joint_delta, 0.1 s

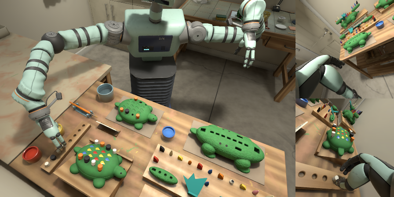R joints 99 81 -85 66 140 -56 -18, 686 -406 59, 6 4 -100, 87 49 7, 21, tips 13 23 105, 20 56 105, 5 56 105. L joints 27 88 41 128 140 -131 90, 411 358 207, 0 0 -100, -100 0 0, 81, tips 13 10 103, 18 -89 104, 3 -90 105. Torso joints 113. Base. Camera 1004 -112 632, -67 6 -74, 7 100 2

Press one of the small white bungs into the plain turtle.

R499499500499500501499496t500504500i500498500m500498500 B500500500
